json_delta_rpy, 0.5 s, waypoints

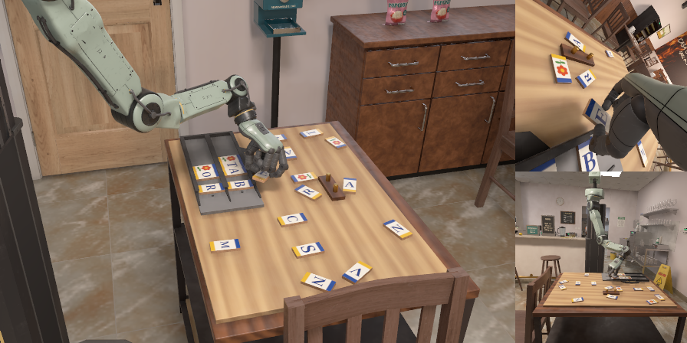R 517 298 67, -11 -23 -97, 84 -54 3, 19, tips 21 30 129, 23 82 131, 8 54 76, -14 51 68. Base. Camera 470 -1107 944, 2 85 -52, 100 -1 1

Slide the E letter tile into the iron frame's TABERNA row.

{"arm": {"position": {"x": -41.3, "y": -62.8, "z": -13.2}, "rotation": {"roll": -0.7, "pitch": 0.4, "yaw": -34.3}, "grip": 0.03, "thumb": {"thumb_x": 0.1, "thumb_y": 5.5, "thumb_z": -2.7}, "index": {"index_x": 1.4, "index_y": -7.5, "index_z": -2.8}, "middle": {"middle_x": 0.0, "middle_y": 0.0, "middle_z": -0.1}, "ring": {"ring_x": 0.0, "ring_y": -0.2, "ring_z": 0.1}}}
